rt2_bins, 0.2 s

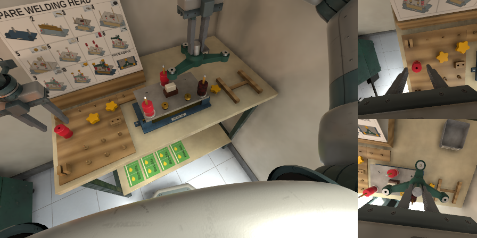R 609 -175 222, 0 0 -100, 25 -97 0, 31. L 475 375 83, 0 0 -100, 26 -97 0, 63. Base. Camera 124 -13 549, 51 -11 -85, -20 -98 0

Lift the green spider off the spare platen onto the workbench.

0 142 110 118 128 128 128 254 128 128 128 128 128 128 129 128 128 128
